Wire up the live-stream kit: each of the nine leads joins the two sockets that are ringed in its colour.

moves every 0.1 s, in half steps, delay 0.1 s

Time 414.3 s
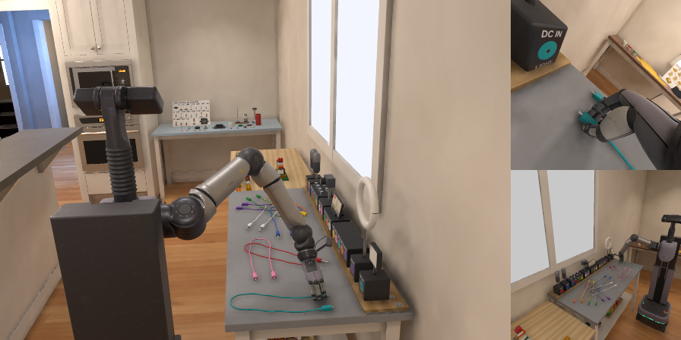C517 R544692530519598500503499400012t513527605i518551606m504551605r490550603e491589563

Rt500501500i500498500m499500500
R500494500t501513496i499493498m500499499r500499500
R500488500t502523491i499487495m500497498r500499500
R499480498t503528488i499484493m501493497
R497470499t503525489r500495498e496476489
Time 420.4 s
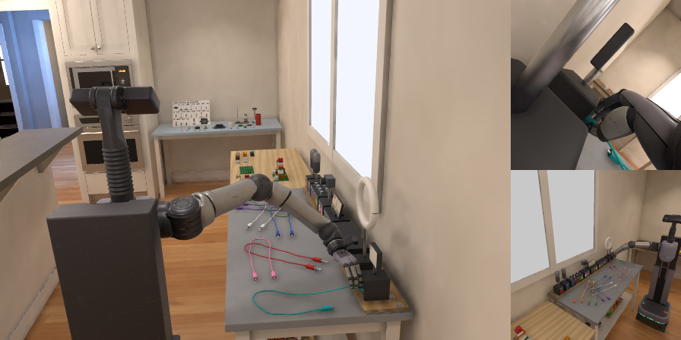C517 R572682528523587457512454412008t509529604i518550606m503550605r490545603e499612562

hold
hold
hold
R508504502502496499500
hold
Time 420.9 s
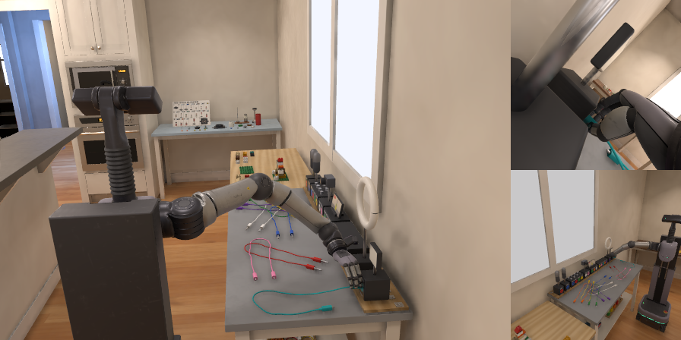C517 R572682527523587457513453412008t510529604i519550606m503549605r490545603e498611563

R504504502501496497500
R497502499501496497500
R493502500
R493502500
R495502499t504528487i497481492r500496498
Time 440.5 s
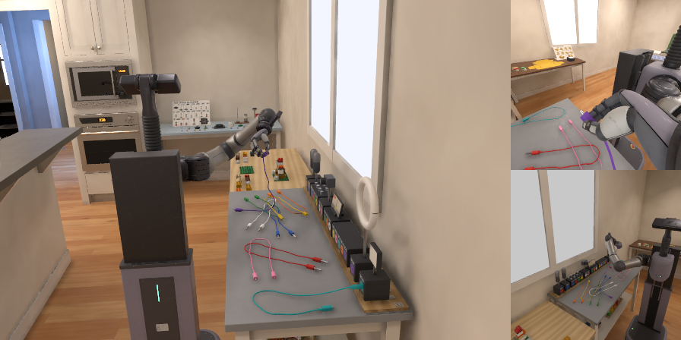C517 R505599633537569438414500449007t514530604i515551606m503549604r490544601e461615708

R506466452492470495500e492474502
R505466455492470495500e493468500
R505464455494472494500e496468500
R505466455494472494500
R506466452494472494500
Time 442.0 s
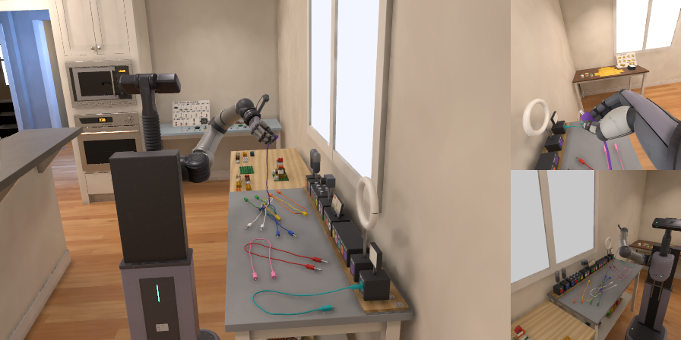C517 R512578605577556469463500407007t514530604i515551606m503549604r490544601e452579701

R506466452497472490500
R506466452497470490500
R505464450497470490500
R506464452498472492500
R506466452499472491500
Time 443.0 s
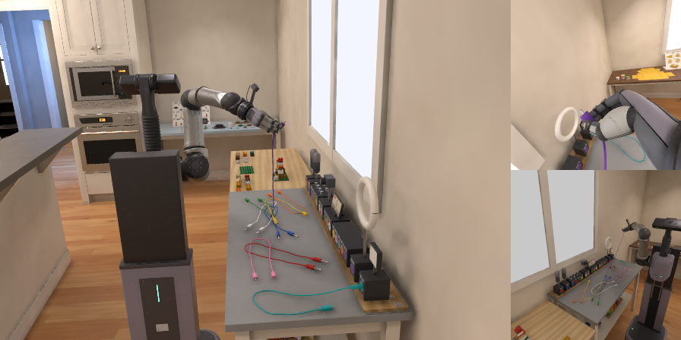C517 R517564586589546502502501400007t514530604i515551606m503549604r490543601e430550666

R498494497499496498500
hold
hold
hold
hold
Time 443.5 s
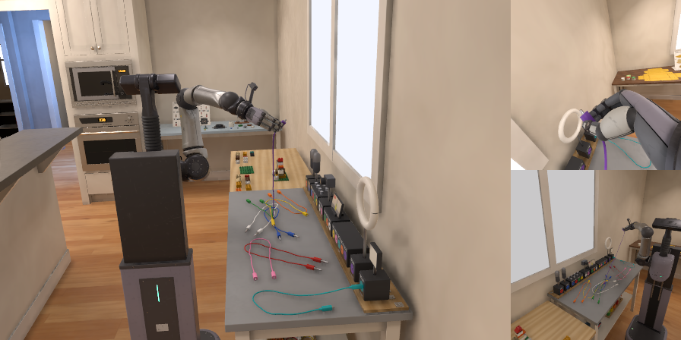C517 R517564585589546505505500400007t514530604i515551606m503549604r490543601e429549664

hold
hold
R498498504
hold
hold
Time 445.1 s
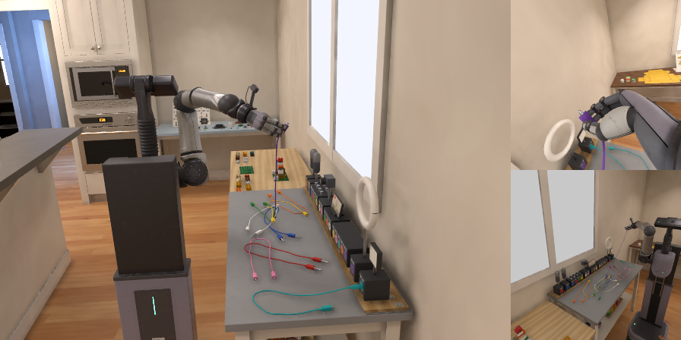C517 R518563559589545504505500400008t515529604i520550606m504550605r490545602e430549638

B434500500
B434500499
B436500499
B441499500
B447500500
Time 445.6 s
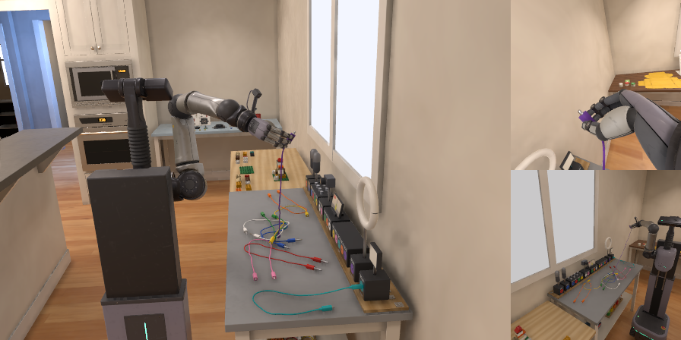C517 R520564524589545504505500400008t515529604i520550606m504550605r490545602e432549604

B456500500
B466500500
B477500500
B489500500
R497498507
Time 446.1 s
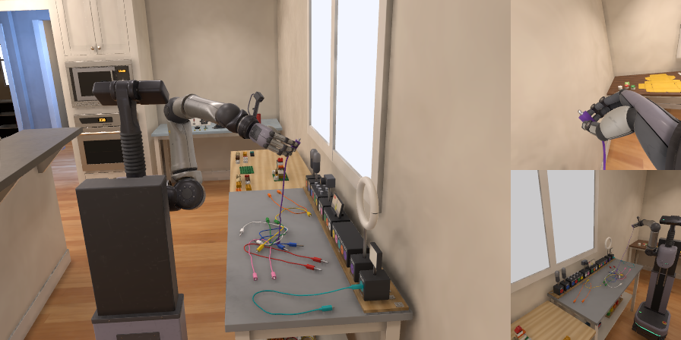C517 R521564507589545505505500400008t515529604i520550606m504550605r490545602e433550588

hold
hold
hold
hold
hold
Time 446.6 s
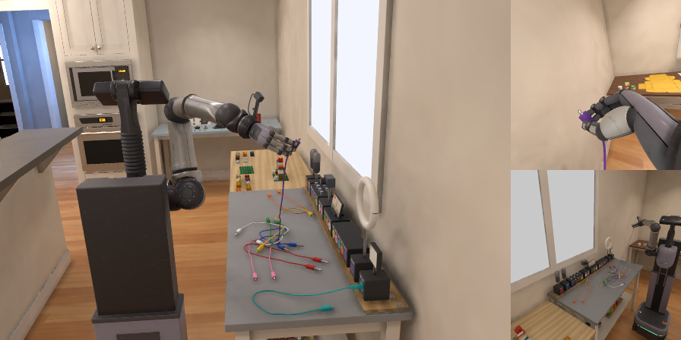C517 R521564508589546504505500400008t515529604i520550606m504550605r490545602e433549588

hold
hold
R522498505
R550498510
R589506519
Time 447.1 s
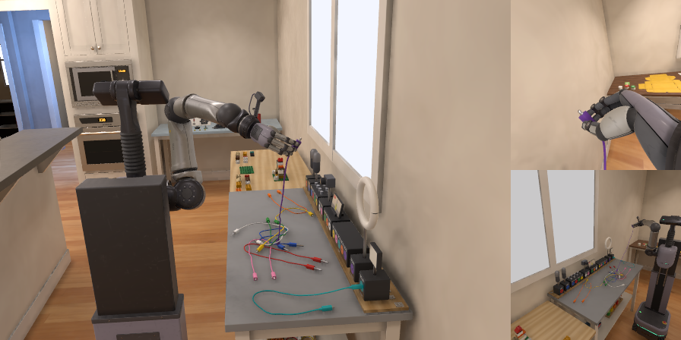C517 R524563509589545504505500400008t515529604i520550606m504550605r490545602e435549588

R611520529499500505500
R598552546498500513500
R565586561498500520500
R529610571498500524500
R505622574499500529500
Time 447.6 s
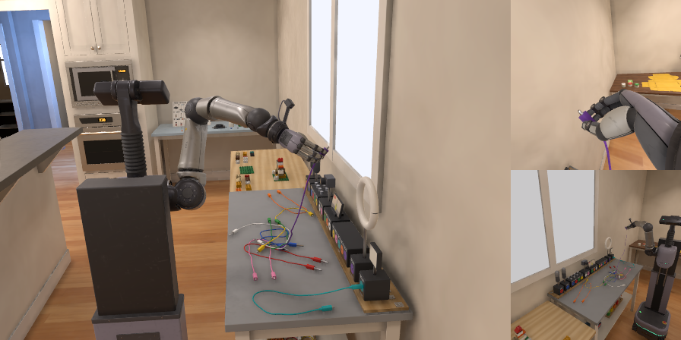C517 R541576518584554504505500400008t515529604i520550606m504550605r490545602e450552594

R496628575500500531500
R496630575500500531500
R495630573500500531500
R495630573498500532500
R495630573498500532500
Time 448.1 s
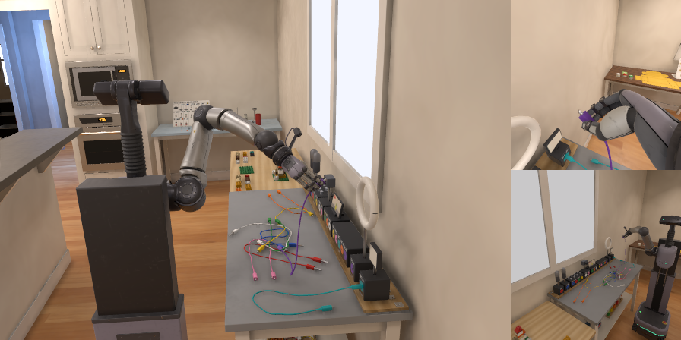C517 R540604534571571503505500400008t515529604i520550606m504550605r490545602e455561608

R495630573500500531500
R495630573500500531500
R495630573500500531500
R494630571500500531500
R495630573500500531500
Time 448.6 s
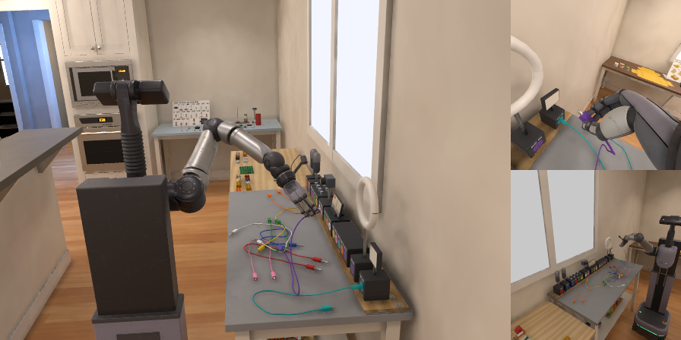C517 R540629548555583502504499400008t515529604i520550606m504550605r490545602e459573618

R497630572500500531500
R497630572501500532500
R497630572501500532500
R496628570500500531500
R494616564499500529500
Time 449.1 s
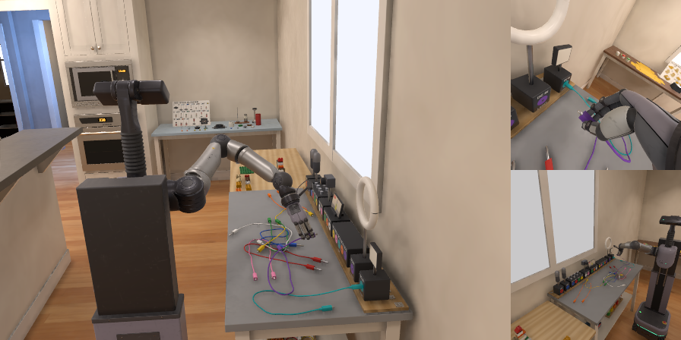C517 R539660564533594501504500400008t515529604i520550606m504550605r490545602e464594628

R495600554500500523500
R497576542500500519500
R497554530500498512500
R498534520500498507500
R497518511500500504500
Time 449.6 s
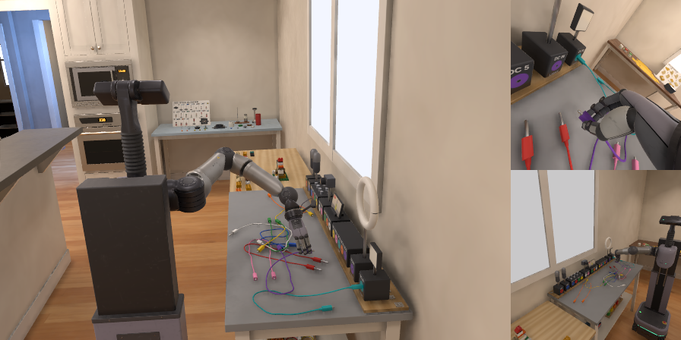C517 R538676573521598500505499400008t515529604i520550606m504550605r490545602e465605630

R499510505
R499504503501500502500
hold
hold
hold
hold
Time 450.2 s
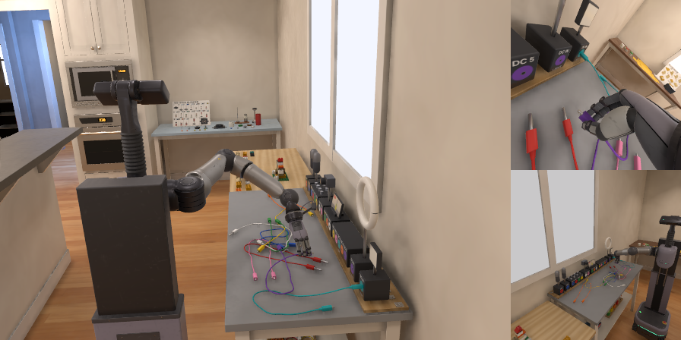C517 R538678574519598501505500400008t515529604i520550606m504550605r490545602e466606630

hold
hold
R499498498e505494497
hold
R499498498
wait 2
R497480499
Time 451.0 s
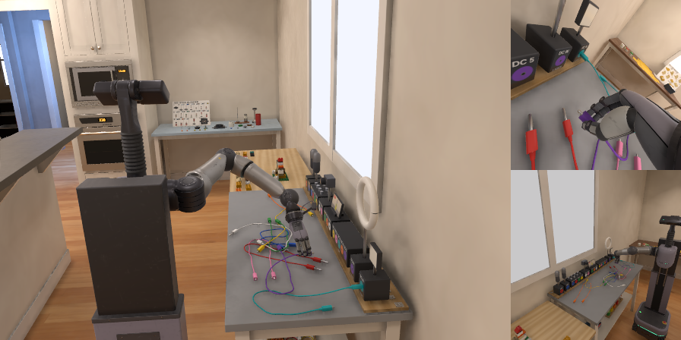C517 R538678574519598501505500400008t515529604i520550606m504550605r490545602e466605630

R498460497
R497432488500500496500
R499410475501500490500
R498388454500500481500
R499374436501500474500
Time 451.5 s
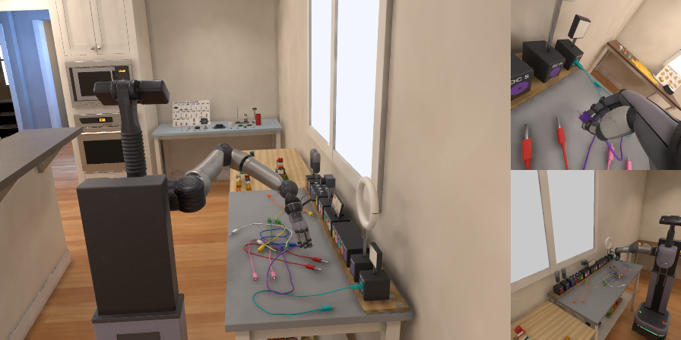C517 R538666572522597501505500400008t515529604i520550606m504550605r490545602e464600630

R499366424502500468500
R498364419501500467500
R497364418501500467500
R497366418500500465500
R499366417500502465500
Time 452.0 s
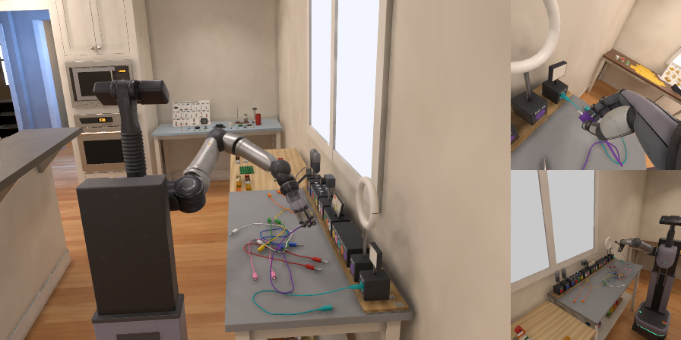C517 R539638556543590503505500400008t515529604i520550606m504550605r490545602e461584625

R499366417500502465500
R499364417501502467500
R497364418501500467500e477422435
R497366418501500467500e474426429
R500366418500500465500
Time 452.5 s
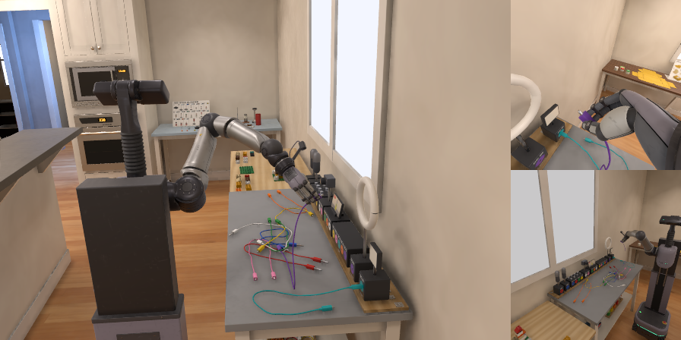C517 R540607537565576504505500400008t515529604i520550606m504550605r490545602e456564611

R500366418500500465500
R500364418500500465500
R500366418502502464500
R499372421501502467500
R500406442502502476500
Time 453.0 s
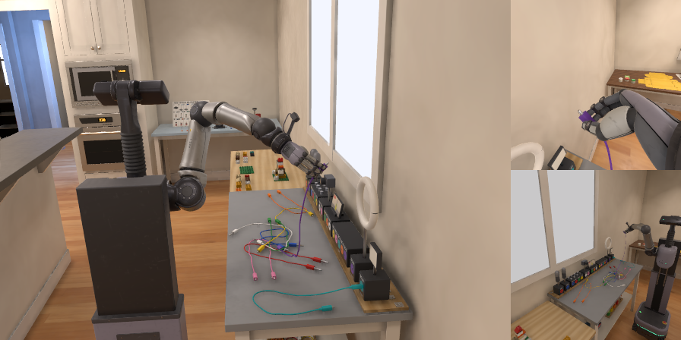C517 R541579520582557504505500400008t515529604i520550606m504550605r490545602e451553596

R501454471
R505522513499500503500
R506580548499500517500
R505618570498500527500
R504632577497500530500
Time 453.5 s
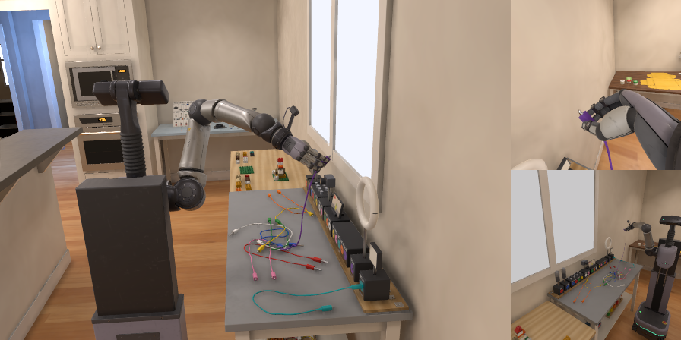C517 R543583522581559504505500400008t515529604i520550606m504550605r490545602e453554597

R504634577498500532500
R504634577498500532500
R504636577499500533500
R504636577499500533500
R504636577501500532500
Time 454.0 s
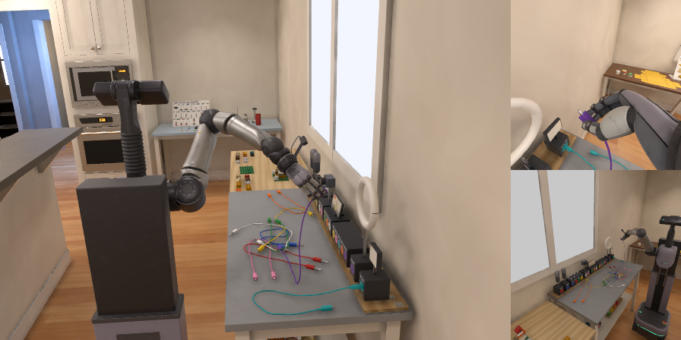C517 R544613538565576502504499400008t515529604i520550606m504550605r490545602e460566611

R503636575501500532500
R503636575501500532500
R503634575499500533500
R504636577498500532500
R504636577498498532500
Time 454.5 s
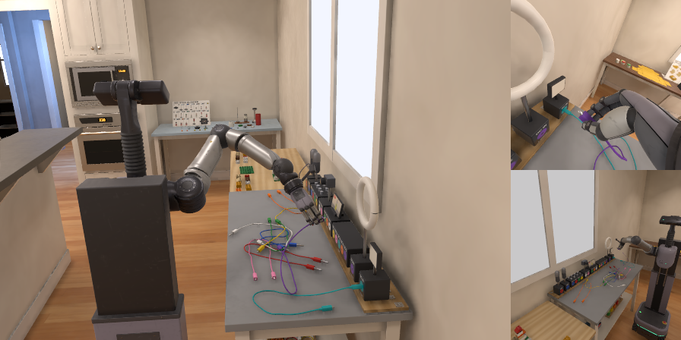C517 R544642554546589502504500400008t515529604i520550606m504550605r490545602e466584623

R506636576500498531500
R505632574501500532500
R504620565500500528500e523570512
R503602556501500525500
R501578544500500519500
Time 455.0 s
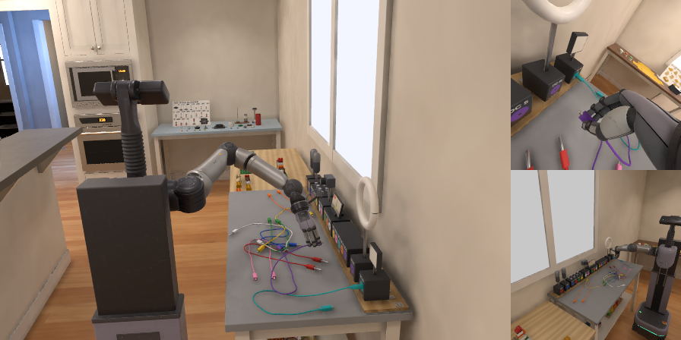C517 R545669569526597501505500400008t515529604i520550606m504550605r490545602e470601627

R501556532501500513500
R500536519501500509500
R500520512
R499510505
hold
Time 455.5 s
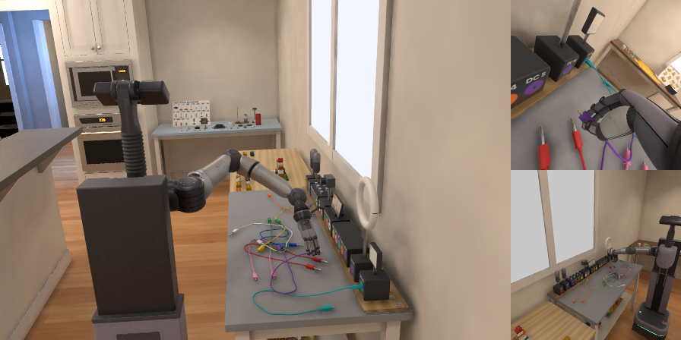C517 R545677573519598501504500400008t515529604i520550606m504550605r490545602e472606627

R498500501
hold
hold
R498480501
R499460498
R496432489500500496500
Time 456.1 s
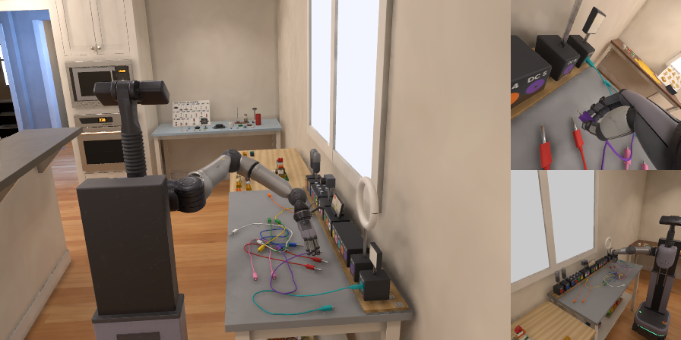C517 R546675574519598501505500400008t515529604i520550606m504550605r490545602e471605628

R494410475499500491500
R493390453500500481500
R491374435501500474500
R490366425502500468500
R488364418501500467500
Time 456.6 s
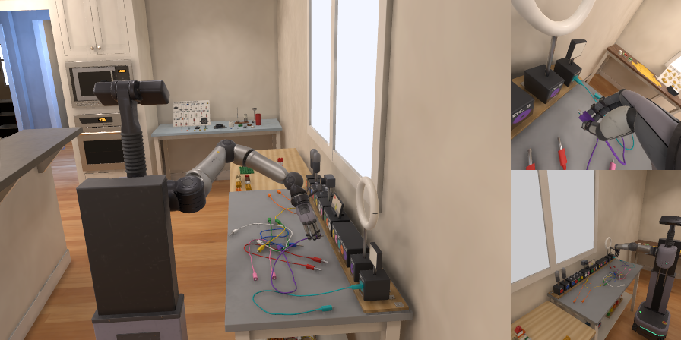C517 R545656566530595502505500400008t515529604i520550606m504550605r490545602e468596627

R488364418501500467500
R490364417501502467500
R490364417501502467500
R490366417500502465500e477418451
R488366418500500465500
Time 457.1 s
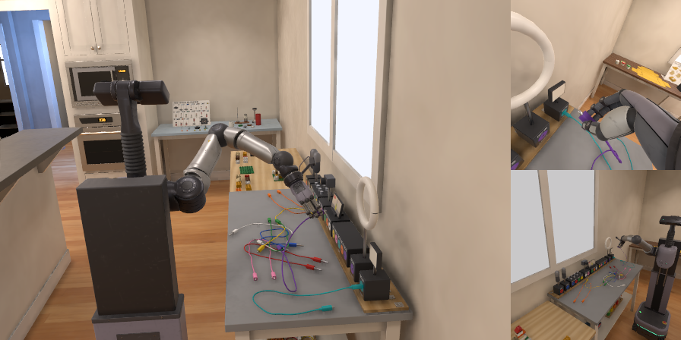C517 R544624548554584503505501400008t515529604i520550606m504550605r490545602e462575618

R487366417500500465500
R487366417500500465500
R490366417500502465500
R490366417501502467500
R491364419501500467500
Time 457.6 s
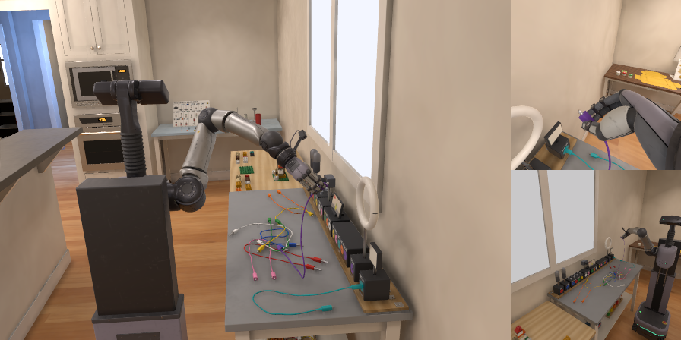C517 R543596530573568504505500400008t515529604i520550606m504550605r490545602e456560605

R489366420501500467500
R489372423501500467500
R491408442499502475500
R496454470
R503524512498500504500
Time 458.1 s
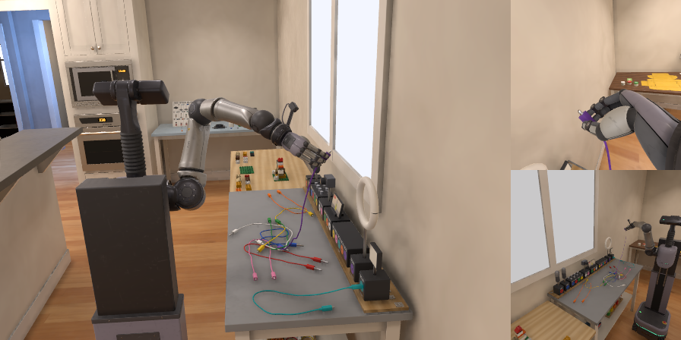C517 R542574517584553504505500400008t515529604i520550606m504550605r490545602e452552594

R508580549499500517500
R510618571498500527500
R510632578500500531500
R508634579498500532500
R507636578499500533500
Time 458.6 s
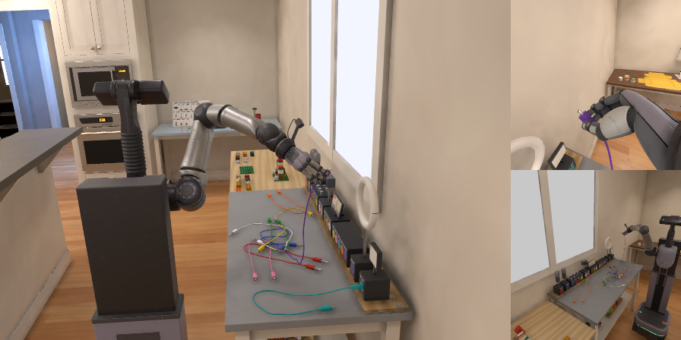C517 R544595529575566503505500400008t515529604i520550606m504550605r490545602e456559603

R508636575499500533500
R509636576501500532500
R509636576501500532500
R509634576498500532500
R508634575498500532500
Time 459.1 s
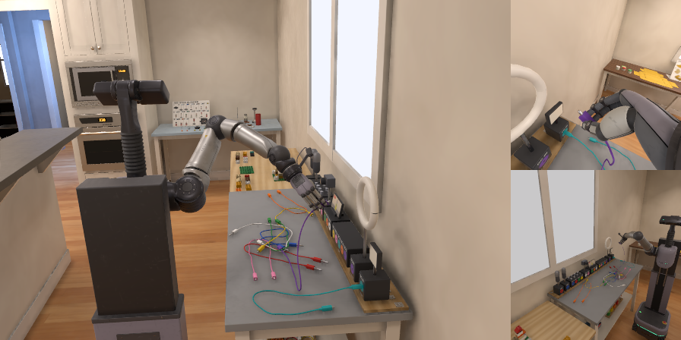C517 R546624545558582502505500400008t515529604i520550606m504550605r490545602e464574617

R509634576498500532500
R510636575501500532500
R510636575501500532500
R510636575501500532500e528580520
R509634574498500532500e526582517
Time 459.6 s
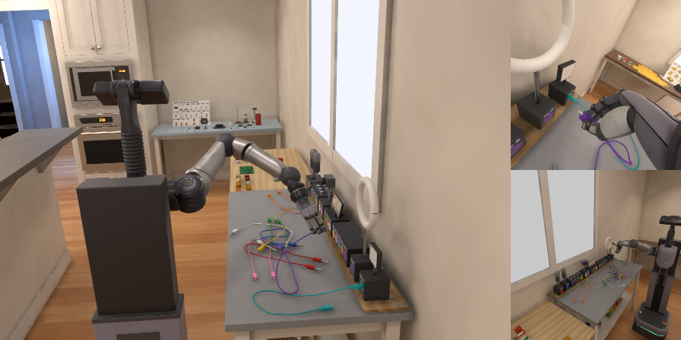C517 R548654561537593501504499400008t515529604i520550606m504550605r490545602e470593625

R508620568499500529500e525576511
R506602557500500523500
R502578543501500518500
R502556531501500513500
R501534521501498509500
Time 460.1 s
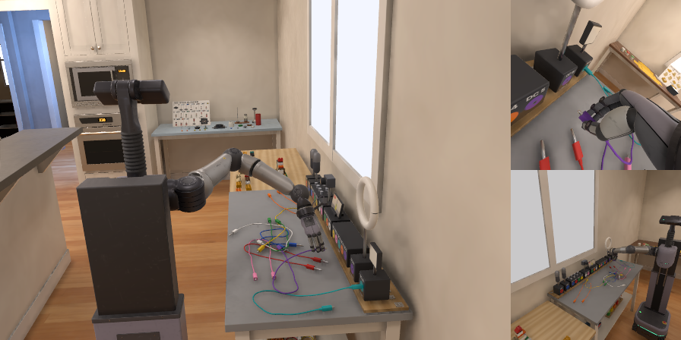C517 R549675572521598500504499400008t515529604i520550606m504550605r490545602e474606627

R501520513
hold
R499504503501500502500
hold
hold
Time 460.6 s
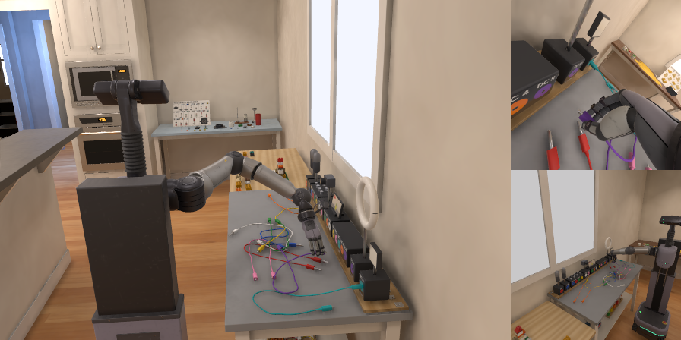C517 R549678574519598501505500400008t515529604i520550606m504550605r490545602e474608626

hold
R497498499
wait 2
R517506501500498500500
R536512502499494503500
R556520504499492503500
R565524503499490503500
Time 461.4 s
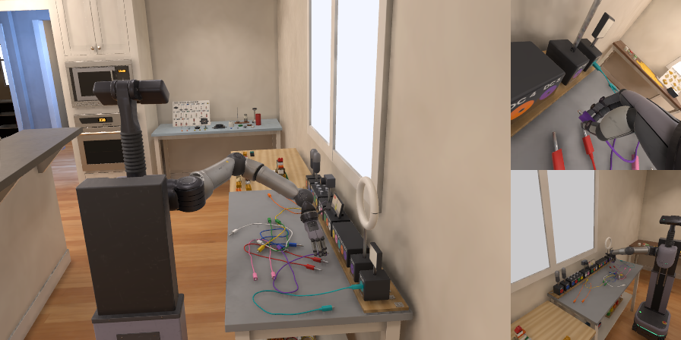C517 R554680575517598501507500400008t515529604i520550606m504550605r490545602e478610624

R562518502501492502500
R550512502501494502500
R536504502
R523500500500498500500
hold
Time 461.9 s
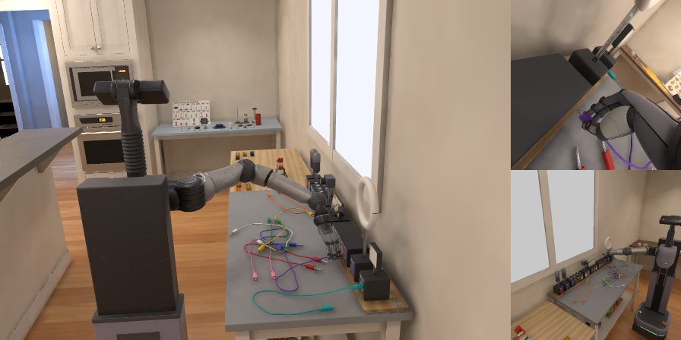C517 R564683575516599502511500401008t515529604i520550606m504550605r490545602e485614619

R504498500
hold
hold
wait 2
R500496500
R502496499
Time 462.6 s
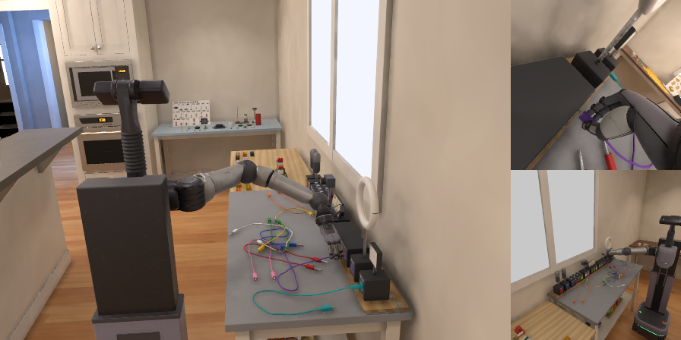C517 R565683575516599502511500401008t515529604i520550606m504550605r490545602e486615619

R506496499
R510498501
R513498502
R514498503
R514498503
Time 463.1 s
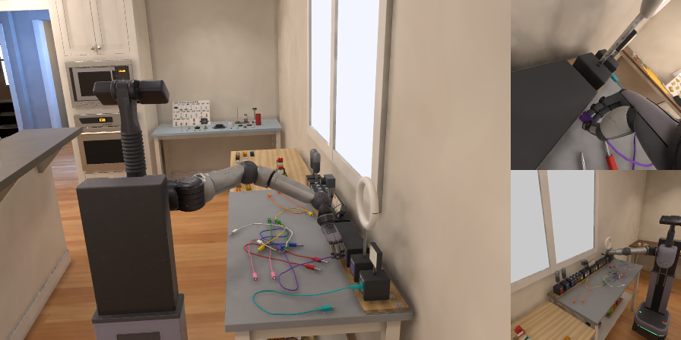C517 R567682575516599502511500401008t514529604i520550605m504550605r490545602e487615618

R517500506
R519500505
R521500508
R524500509
R525500511
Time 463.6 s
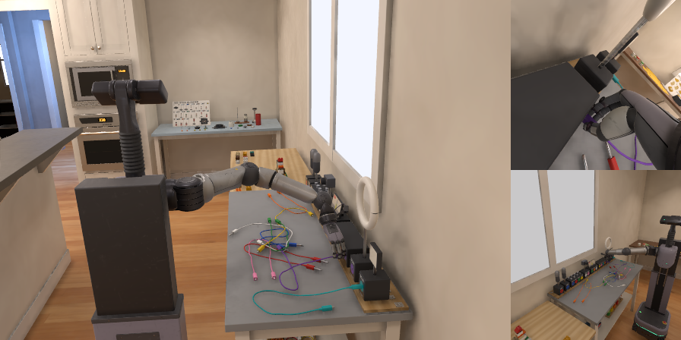C517 R569682576515599501511500401008t510529604i520550605m504550606r489546602e489617616

R525500511
R523500512
R528502511
R532502514
R536502513
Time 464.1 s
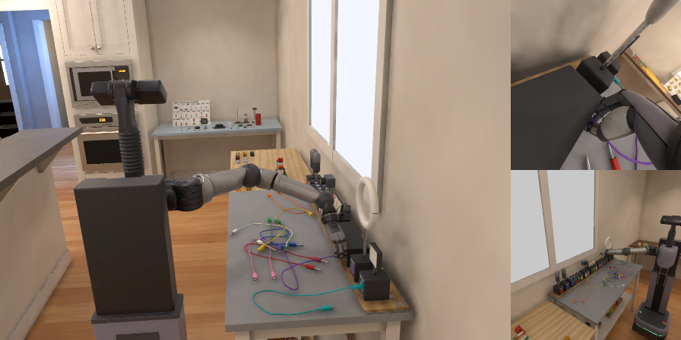C517 R570682576515599501509500400008t510530604i518550605m504550606r489546602e491618614

R504504502500498500500
R504504502501496497500
hold
hold
R508502505
